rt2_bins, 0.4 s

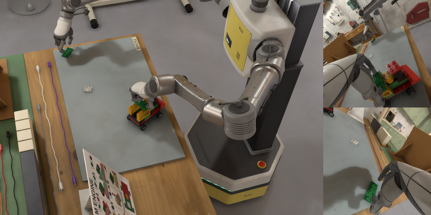R 811 -373 45, 0 0 -100, 62 79 0, 30, tips 14 18 123, 16 83 124, 6 47 80, -11 43 71. L 571 122 120, 0 -1 -100, -52 85 -1, 28, tips 15 -19 122, 17 -80 123, 7 -48 68, -11 -46 61. Base. Camera 900 1288 1518, -22 -61 -76, -96 29 4

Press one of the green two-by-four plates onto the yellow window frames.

0 128 128 128 128 128 128 180 128 128 128 128 128 128 128 128 128 128 128 128 128 128 126 128 128 128 222 128 128 128 128 128 128 128 128 128 128 128 128 128 128 128
